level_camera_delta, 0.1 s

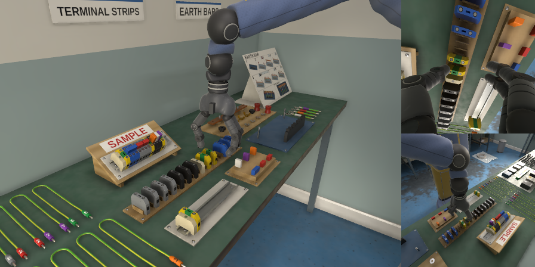R 52 395 781, 0 100 -1, 91 0 -42, 80, tips 0 -52 177, 15 50 178, -15 50 178. Camera 473, 0 41 91, 100 -1 0

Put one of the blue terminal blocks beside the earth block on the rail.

R522500547501500500501t500500500i500500500m500500500
